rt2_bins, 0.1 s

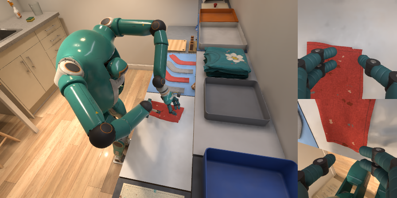R 308 -48 67, -15 63 -76, -15 -78 -61, 37, tips 0 -28 146, 12 26 147, -12 27 147. L 489 -44 75, 45 -6 -89, -13 -99 0, 32, tips 0 25 146, 12 -24 146, -12 -24 147. Base. Camera 526 -729 877, -20 67 -71, 97 22 -7

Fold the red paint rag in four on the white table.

0 130 125 133 122 126 119 181 128 128 128 128 128 128 128 128 128 129 130 133 128 128 128 190 128 128 128 128 128 128 128 128 128 128 128 128
